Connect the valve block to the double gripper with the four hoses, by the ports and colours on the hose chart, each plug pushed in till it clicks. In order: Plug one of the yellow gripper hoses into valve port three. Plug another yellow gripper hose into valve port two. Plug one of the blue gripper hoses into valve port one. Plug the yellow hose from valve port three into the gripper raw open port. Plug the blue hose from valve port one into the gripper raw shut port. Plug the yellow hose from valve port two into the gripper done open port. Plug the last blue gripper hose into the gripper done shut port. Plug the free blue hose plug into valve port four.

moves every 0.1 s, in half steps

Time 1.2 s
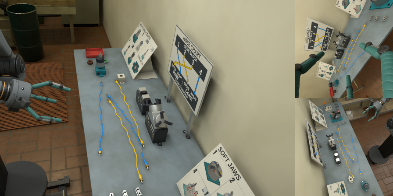C539 R427668438579551535514541410128e364589453

hold
B505500500
B517500500
B533500500
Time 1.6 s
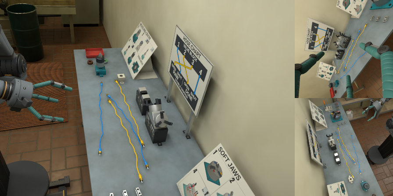C539 R430668439579550535514541410128e366589454

B545500501
B552500501
B553500501
B547500501
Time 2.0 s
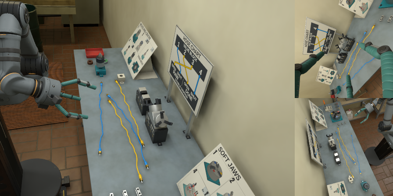C539 R454669446578551536514541410128e387589460

B536500500
B520500500
hold
hold
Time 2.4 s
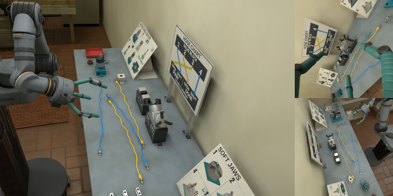C539 R461669448578551536514541410128e398589463

hold
hold
hold
hold
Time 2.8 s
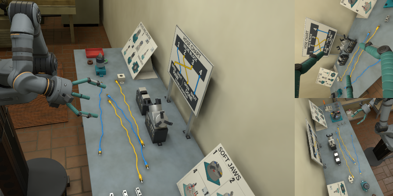C539 R461669448578551536514541410128e397589463

hold
R498504510497494504460
R501514522493488509460
R502522539486480514460
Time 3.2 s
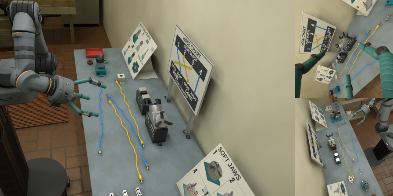C539 R460671451574556538518538409121e398589464

R501528555481472519460
R498534562474466524460
R498538566467460527460
R500536565462458524460
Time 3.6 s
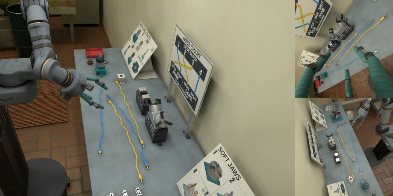C539 R460678465550576541538524411086e402587475

R501532561460456522460
R501528557459456518460
R506524554457456514466
R509522556456454509500
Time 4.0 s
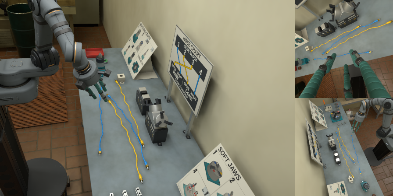C539 R461685477527592527566503425049e404586490

R515520561457452505500
R518518564459452502500
R520516566462452500500
R521518570464450496500
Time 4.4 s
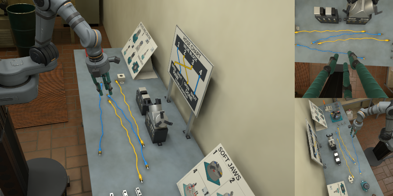C539 R465689492520598506589485456038e404586504

R522520576466448495500
R521520582471448493500
R521522586473446492500
R519526588477446490500
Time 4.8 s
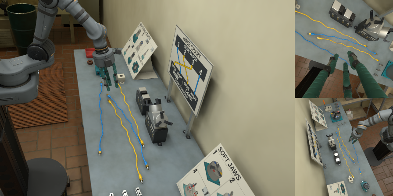C539 R470694510525597493597475501038e404587517

R516528592481446489500
R514530593483446489500
R509532597487446490500
R507534596491446491500
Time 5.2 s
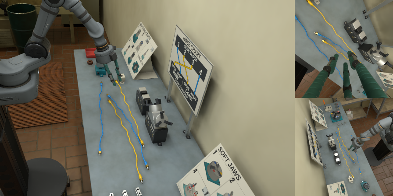C539 R472701531535593495585470542038e405590527

R505538594494446489500
R505542596498446489500
R503542596501446492500
R503544594505446495500
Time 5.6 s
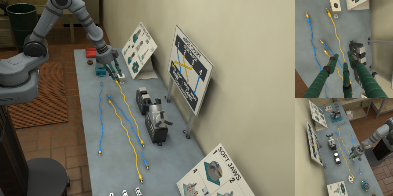C539 R473710553541591510558466574038e409594535

R504548590511448494500
R505550586517450495500
R505548584523452497500
R504546580528452502500
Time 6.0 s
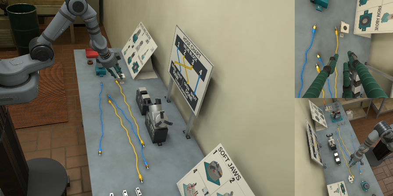C539 R474720573535587535526455585038e425601537

R505544574534454505500
R504540561539456510500
R504538551543456513500
R504534537540456514500
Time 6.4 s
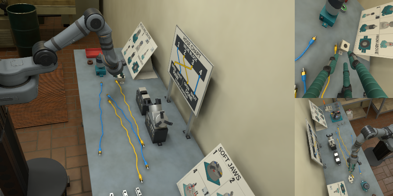C539 R474729587511574566503434575038e445616532

R504532527538454516500
R503530517530454515500
R505530507523456510500
R504526501514458504500
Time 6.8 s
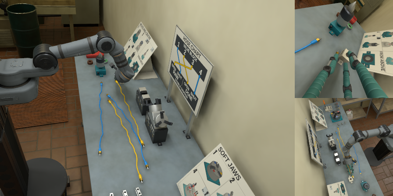C539 R473736592477560577487420558038e459639525

R504524499506462499500
R504520499503470496500
R502516498499480496500
R502510498499488496500
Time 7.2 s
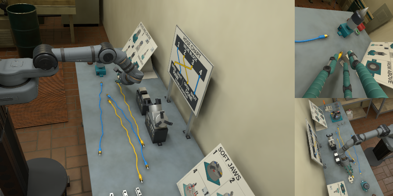C539 R474740591462560571473420553038e461655524

R502504500501492496500
hold
R502500500
hold
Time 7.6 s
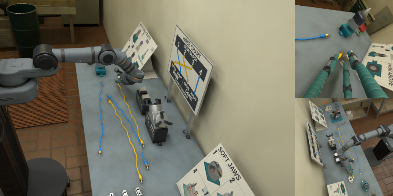C539 R474740591461560570471420552038e461657525

hold
R500502500500500500496
R500508498
R500512498500498500500
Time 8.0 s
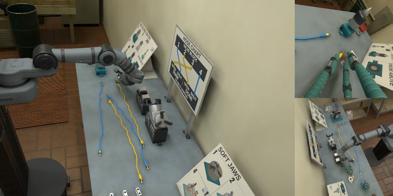C539 R474741591461560570471420552034e461658525

R502510498
R502510500500498500500
R502512500
R502512500500498500500
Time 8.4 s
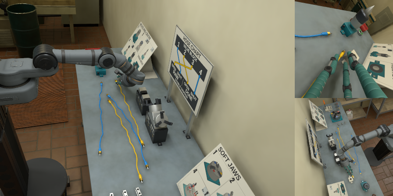C539 R474744591460560569470420552034e461662524

R500510498500498500500
R500510498500498500500
R500512498500498500500
R502512500
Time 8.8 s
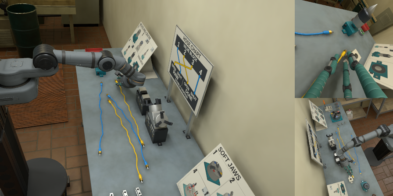C539 R474746590459560568469420551034e460666524

R502510500500498500500
R502508500
R500510500
R500510500
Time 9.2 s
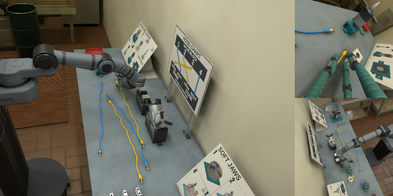C539 R474748590458560568469420551034e459671524

R500510500
R500508502
R500508502
R500500502
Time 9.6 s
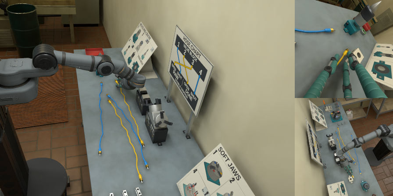C539 R474749590458560568469420551034e459673524

hold
hold
hold
hold
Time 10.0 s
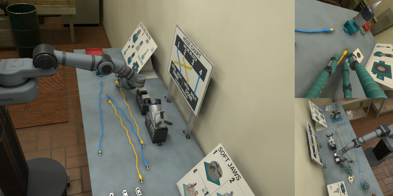C539 R474749591458560568469420551034e459672524

hold
R496500499500504500496
R491500494500508500500
R481500495
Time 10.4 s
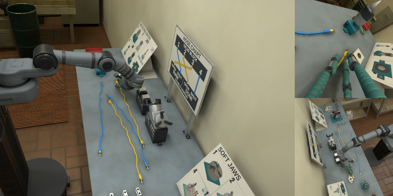C539 R473749590460560570471420552030e460667524

R477500494
R473500502498500500500
R473500506
R476500512500500500500
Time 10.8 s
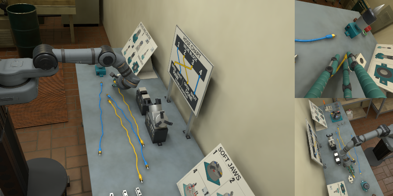C539 R467749590461560570471420553030e460660526

R484500514
R490500513
R495500507
hold
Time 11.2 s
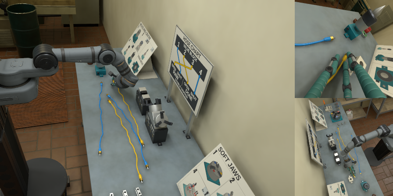C539 R465749593461560570471420553030e460658528

hold
hold
R503500507500502500500
R506500515500504500497
R501500516500506500500
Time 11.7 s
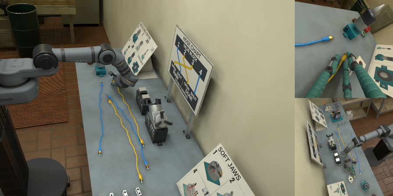C539 R466749594462560570471420553030e459659528

R498502514500506500492
R497506508
R499510504
hold
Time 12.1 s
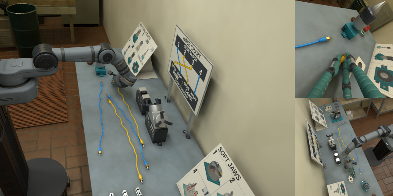C539 R465750596464560571473420553021e459659530

R502508502500500500478
hold
R502508502
hold
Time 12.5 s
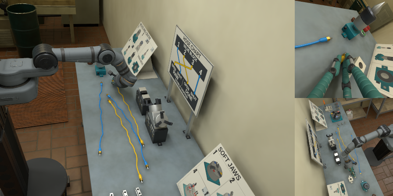C539 R465750596463560571473420553017e459659530

hold
hold
hold
hold
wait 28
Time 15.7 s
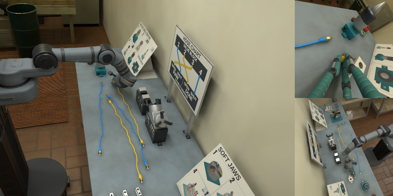C539 R465750596463560571473420553016e459659529

R504500503
R504488501498502500500
R503468496498506500500
R506450489496512497500
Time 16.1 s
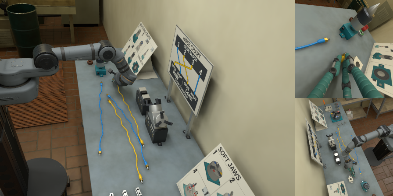C539 R466745596466561572474421555016e459654529

R514442476490522496500
R520442465485530496500
R524452451480536497500
R527464442476542498500
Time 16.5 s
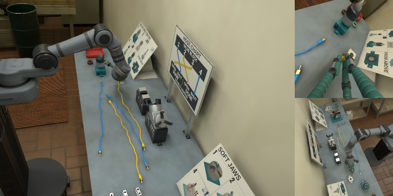C539 R471734587487571570488429569016e456632526

R528476438476544498500
R526484439476544500500
R525490441477546503500
R526494439479548503500
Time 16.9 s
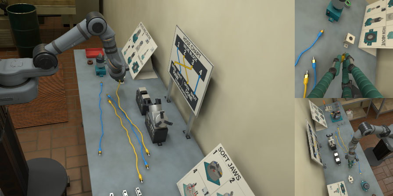C539 R477730573510582557514442580016e449616523

R526498435485550504500
R524500435493552503500
R524500435500552500500
R522502435505550497500
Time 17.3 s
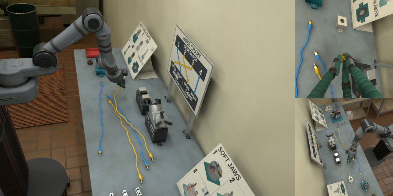C539 R482730559529583547545445570016e446611520

R522504435509550493500
R523506433512550488500
R523508431513548484500
R523510429513548482500
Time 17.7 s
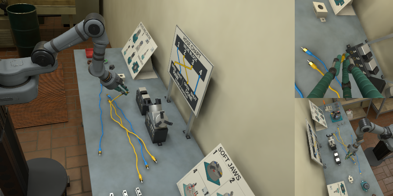C539 R487731544553575539561434544016e449615515

R525514431511544480500
R525518433509542479500
R527526446507538481500
R527530460507532483500
